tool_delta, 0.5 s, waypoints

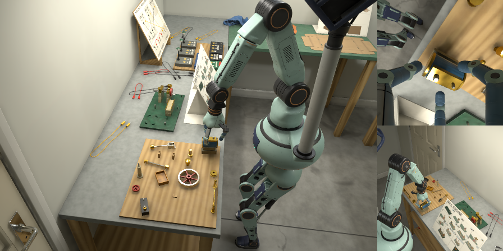R 131 899 978, -1 100 0, -100 -1 1, 66, tips 0 -41 147, 36 21 147, -36 20 146. Base. Camera 1853, 2 65 76, 100 -3 0

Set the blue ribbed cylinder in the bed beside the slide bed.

R500500530500499501501t500499499i500500500m500500500 B500499500
